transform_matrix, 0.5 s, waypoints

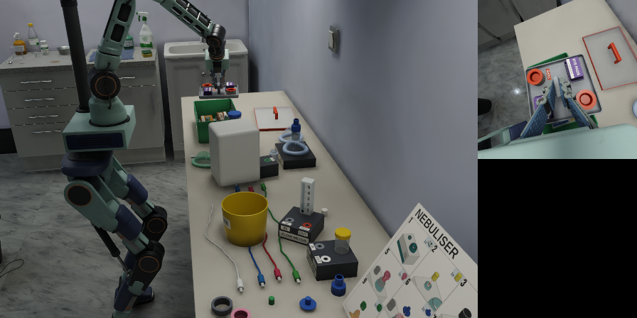R 450 274 215, 2 56 -83, 100 -5 0, 11. Base. Camera 399 -1680 793, 6 90 -43, 100 -8 -2
matrix: 0.042 0.999 0.024 0.450 0.827 -0.048 0.560 0.274 0.560 -0.003 -0.828 0.215; gripper: 0.011
base: 0.000 0.000 0.000

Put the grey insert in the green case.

matrix: -0.048 0.998 -0.032 0.428 0.826 0.057 0.561 0.329 0.562 0.001 -0.827 0.157; gripper: 0.007
